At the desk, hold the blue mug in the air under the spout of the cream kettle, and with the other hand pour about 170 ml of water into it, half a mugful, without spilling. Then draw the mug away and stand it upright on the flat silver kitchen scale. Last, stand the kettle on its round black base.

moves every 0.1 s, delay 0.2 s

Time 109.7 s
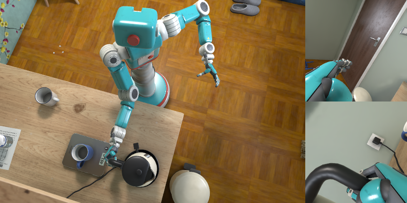C576 R453755244547452426418507443000t508524580i513531581m504530579r493528578l480541572e464772331 L560763343450517415414500550063t510520575i513418575m502419576r491418573l481421559e551749434

R500501505e500500501
R500502504
R500502503
R500502502499500495500
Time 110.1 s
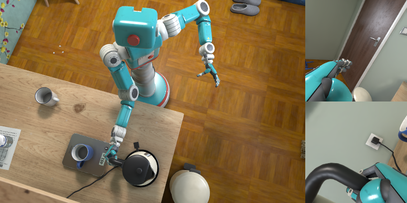C576 R453757245547452426418507443000t508524580i514532581m504529579r493528578l480539571e464772332 L560763343450517415414500550063t510520575i513418575m502419576r491418573l481421559e551749434

R500502501
R500502501e500498497
R500501501499500495500
R499500501
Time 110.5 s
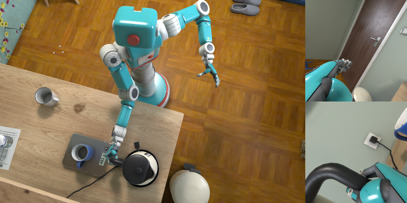C576 R453759245547452426418508443000t508524580i514532581m504529579r493528578l480539571e464772333 L560763343450517415414500550063t510520575i513418575m502419576r491418573l481421559e551749434

hold
hold
hold
R500497501500500497500
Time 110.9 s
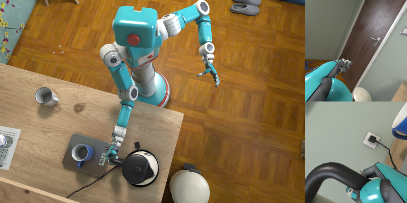C576 R453761245546451426418509443000t509524580i514532581m504529579r493528578l480539571e463773333 L560763343450517415414500550063t510520575i513418575m502419576r491418573l481421559e551749434

R500497501500500498500
R499497501500500499500
R499497500500500499500
R499497500501500499500
